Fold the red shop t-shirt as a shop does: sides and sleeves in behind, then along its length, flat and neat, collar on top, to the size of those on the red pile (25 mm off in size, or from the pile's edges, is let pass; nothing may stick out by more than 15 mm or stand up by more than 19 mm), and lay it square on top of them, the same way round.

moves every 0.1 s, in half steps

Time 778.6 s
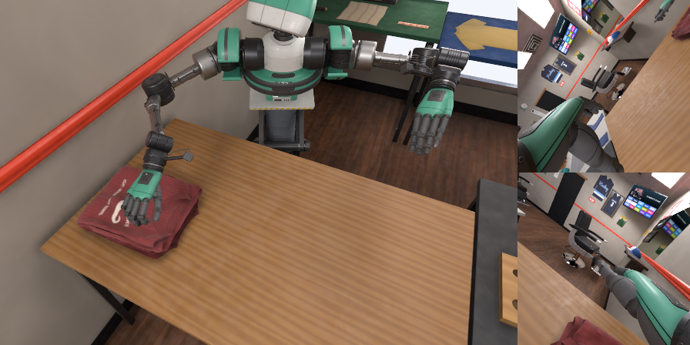C548 R424694388496592461473461412000t564595580i523580605m504584611r487579606l468569591e411669510 L610649411502592461561530573096t515512623i521394624m504394625r487393622l472396602e649652515

hold
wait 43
B500500499
B501504492
B501510480
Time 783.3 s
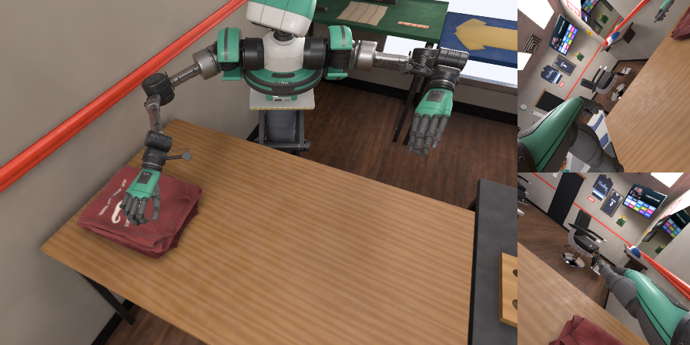C548 R422694389496592461471462412000t564595580i523580605m504584611r487579606l468569591e411669511 L608649410501592461563530572096t515512623i521394624m504394625r487393622l472396602e649652514

B503517465
B504523453
B505528442
B506532433
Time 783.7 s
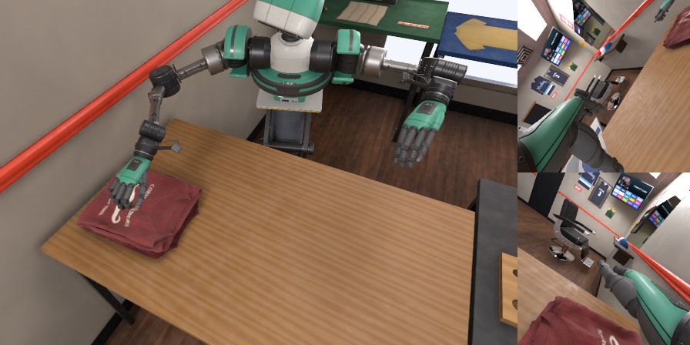C548 R408694404490592462459462417000t564595580i523580605m504584611r487579606l468569591e414669524 L596649397495592461572530562096t515512623i521394624m504394625r487393622l472396602e651652497

B507534427
B508536423
B507536423
B507536425
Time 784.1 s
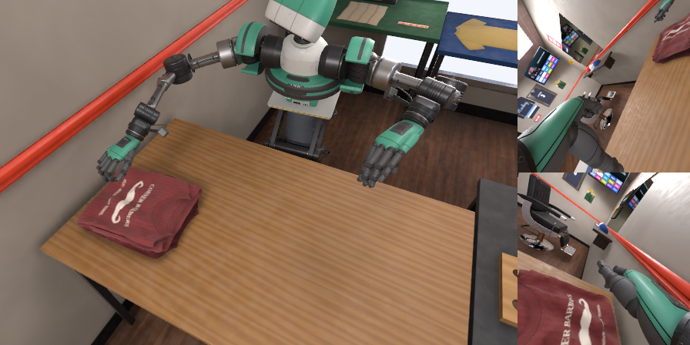C548 R391694430482592465442462429000t564595580i523580605m504584611r487579606l468569591e424669546 L572649382487592463584530545096t515512623i521394624m504394625r487393622l472396602e648652467

B507533430
B506530437
B504525446
B503520458
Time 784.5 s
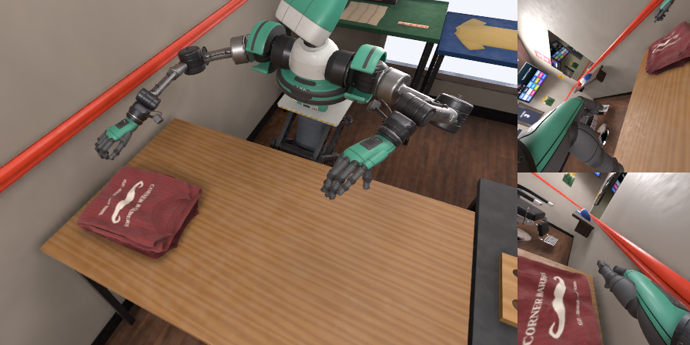C548 R382694453476592469430462440000t564595580i523580605m504584611r487579606l468569591e435669562 L552649374480592466591530529096t515512623i521394624m504394625r487393622l472396602e641652443

B502513472
R499500503 B501507486
hold
hold
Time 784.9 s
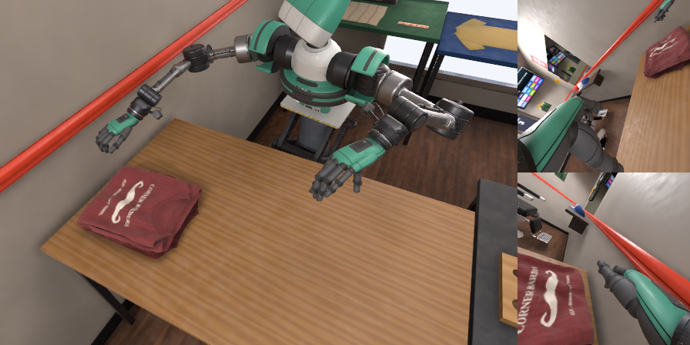C548 R381694458475592470428461443000t564595580i523580605m504584611r487579606l468569591e439669567 L547649373479592467592530526096t515512623i521394624m504394625r487393622l472396602e638652437

hold
hold
hold
hold
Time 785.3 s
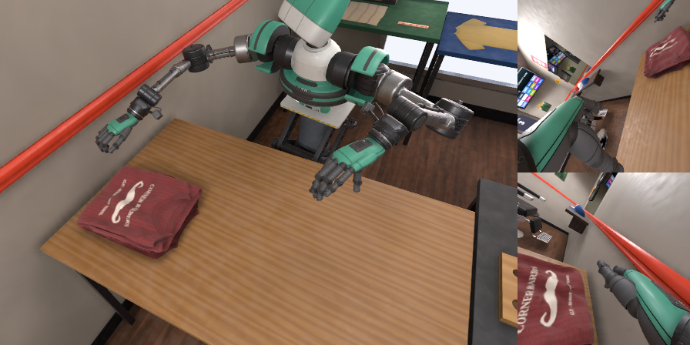C548 R381694458475592470428462443000t564595580i523580605m504584611r487579606l468569591e439669567 L548649373479592467592530526096t515512623i521394624m504394625r487393622l472396602e638652437

R509500503500496500500 L504500507
R518500509501494502500 L510502512
R525498512502492503500 L514502517
R527498511502490503500 L517502518
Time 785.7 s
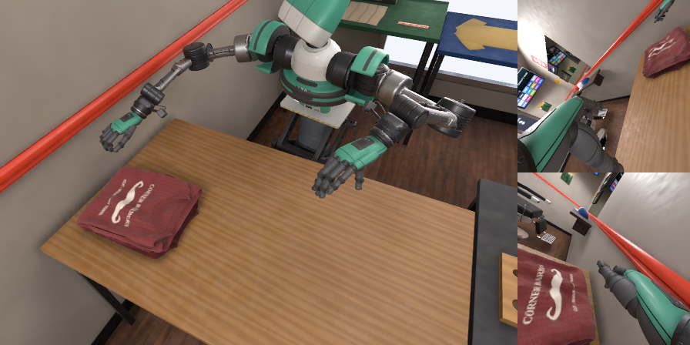C548 R385694460475592469431461439000t564595580i523580605m504584611r487579606l468569591e439669570 L549649375479592466592530526096t515512623i521394624m504394625r487393622l472396602e641653438

R529500512501488502500 L517502518
R528502513501488502500 L517504518
R529502515501488502500 L516504521
R532504515502488503500 L520504523
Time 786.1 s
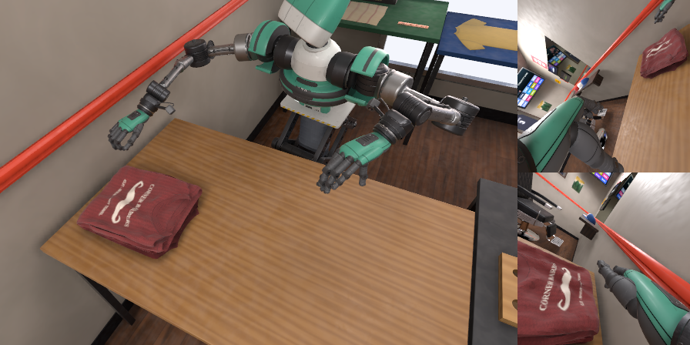C548 R391695462476592468437460433000t564595580i523580605m504584611r487579606l468569591e439668575 L553650379479592466592530526096t515512623i521394624m504394625r487393622l472396602e645653441

R532504515502488503500 L521504524
R532506515502488503500 L521504524
R530506516501488502500 L522504526
R528506517501488502500 L524506525
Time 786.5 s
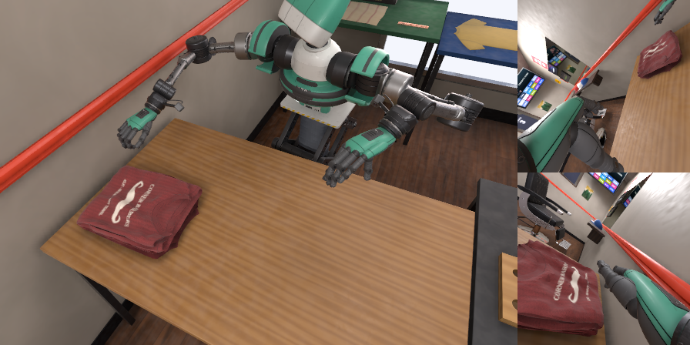C548 R397696466476592467444460427000t564595580i523580605m504584611r487579606l468569591e440667581 L557651385479592466592530526096t515512623i521394624m504394625r487393622l472396602e650654446

R527508518501488502500 L525506527
R527510518499488503500 L523504528
R523516521498488504500 L523504528
R522522522498490504500 L525506527
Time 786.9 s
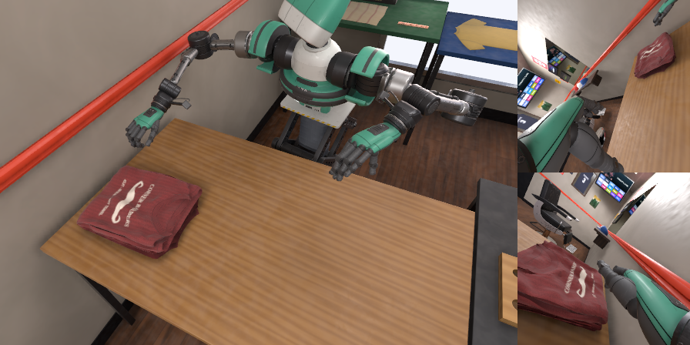C548 R403699470477591465452458423000t564595580i523580605m504584611r487579606l468569591e442666588 L562653390479592466592530526096t515512623i521394624m504394625r487393622l472396602e656654451

R521528524495490503500 L526506528
R521532524492490506500 L526506528
R521536524489490505500 L525506531
R520540523491490504500 L524506529
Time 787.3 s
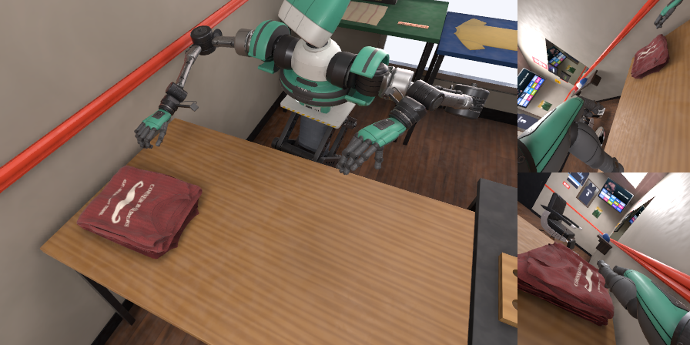C548 R407706474476587457459451423000t564595580i523580605m504584611r487579606l468569591e445664595 L568654397479592466592530526096t515512623i521394624m504394625r487393622l472396602e661654458

R519544521491490504500 L526506528
R518546519491490504500 L525506527
R515546516489492502500 L525506527e518508531
R513544513491492504500 L525504527
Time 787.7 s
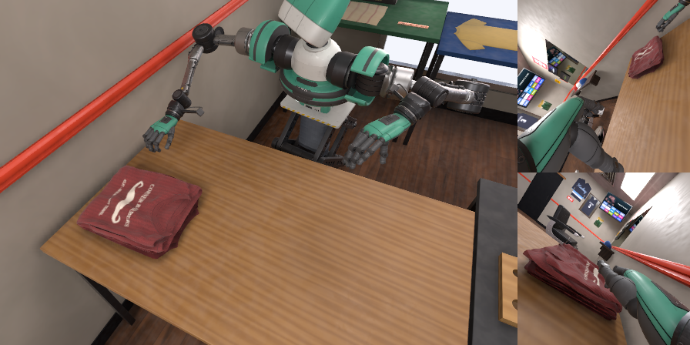C548 R410715478477583450465445424000t564595580i523580605m504584611r487579606l468569591e446664599 L573656402479592466592530526096t515512623i521394624m504394625r487393622l472396602e666655466

R511542509492494503500 L525504527
R511540505494494502500 L523506528
R507536503494494502500 L522506526
R506534501 L521504524
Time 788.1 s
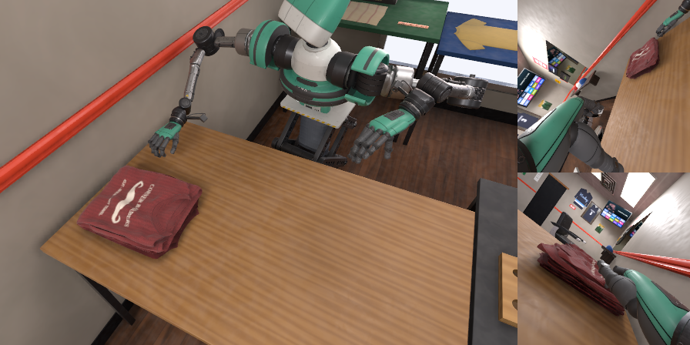C548 R412723478478581445470441425000t564595580i523580605m504584611r487579606l468569591e447667599 L578657408479592466592530526096t515512623i521394624m504394625r487393622l472396602e669656473

R506534498497496502500e498514494 L520504523
R503532498497496502500 L520504523
R505530497496496501500 L519506521
R503532498 L518504519
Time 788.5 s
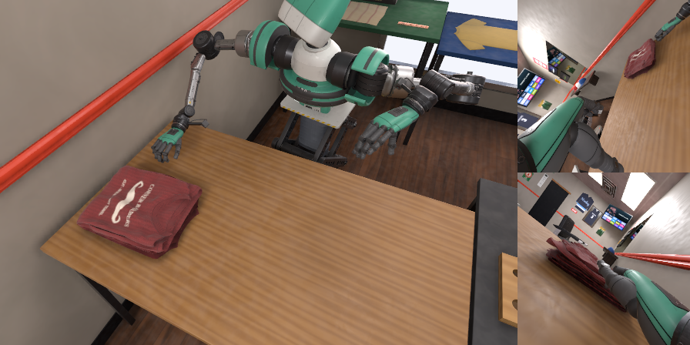C548 R413730478479579443472439426000t564595580i523580605m504584611r487579606l468569591e447671597 L582658413479592466592530526096t515512623i521394624m504394625r487393622l472396602e671657480

R502528496497498502500 L515504519
R501526497 L514502517
R502524496498498501500 L513504516
R502520496 L513502513
